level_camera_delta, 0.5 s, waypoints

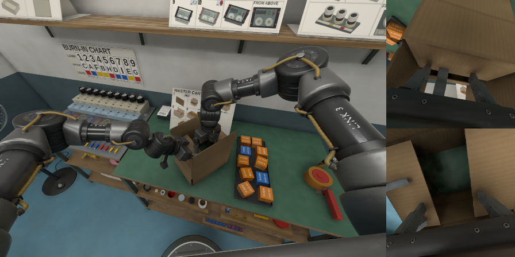R 64 552 414, 0 100 1, 82 0 58, 110. L -5 548 384, 58 71 41, -57 0 82, 80. Base. Head -5 47. Camera 758, 0 73 69, 100 0 0

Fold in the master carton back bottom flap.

R500508499499500500500 L447421493486501512445 E499500
